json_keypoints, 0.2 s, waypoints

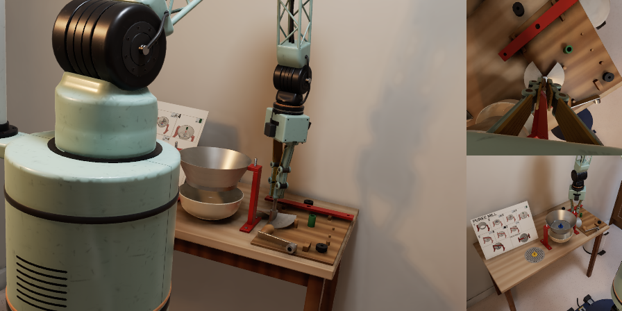R 710 -154 100, 0 0 -100, -71 -71 0, 11. Camera -732 -500 623, 91 31 -28, 35 -93 11
{"arm": {"points": [710.2, -154.4, 219.6, 720.8, -143.7, 99.6, 699.1, -165.3, 99.6]}}

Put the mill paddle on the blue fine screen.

{"arm": {"points": [711.3, -157.6, 267.0, 718.7, -150.9, 147.0, 704.1, -164.6, 147.0]}}
